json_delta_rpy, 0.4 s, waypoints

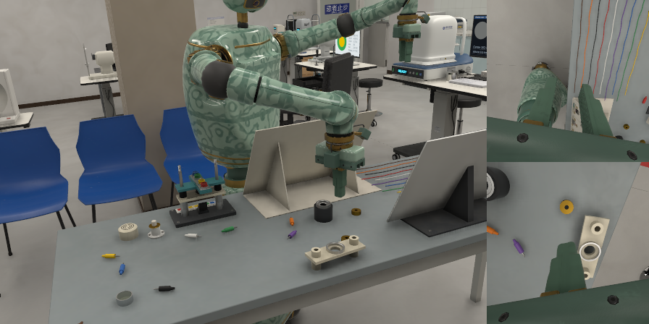R 532 -389 153, 2 0 -100, 97 -25 2, 0. L 540 337 384, 0 -1 -100, 64 -77 1, 29. Base. Camera 835 -1345 603, -49 80 -34, 87 49 -7

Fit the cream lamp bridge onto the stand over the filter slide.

{"right": {"position": {"x": 2.3, "y": -9.7, "z": -10.4}, "rotation": {"roll": 0.0, "pitch": 0.1, "yaw": -3.0}, "grip": 0.50}, "left": {"position": {"x": -0.3, "y": 0.7, "z": 0.0}}, "base": {"forward": 0.1, "left": 0.1, "turn_left": 0.0}}
